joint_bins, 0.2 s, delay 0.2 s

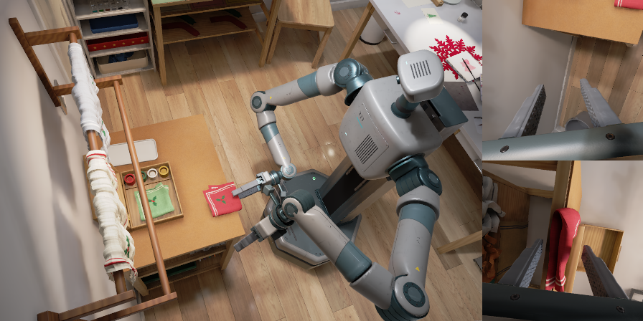R joints 37 28 -101 111 -49 -87 11, 550 -64 6, 98 9 -18, 17 1 98, 66. L joints 110 44 -99 115 -102 80 2, 654 210 343, 47 2 -88, -83 -32 -45, 58. Torso joints 708. Base. Camera 899 432 1448, -26 -40 -88, -93 34 13

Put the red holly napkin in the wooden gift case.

128 128 128 128 128 128 128 100 131 134 128 131 123 126 115 116 128 128 128 128
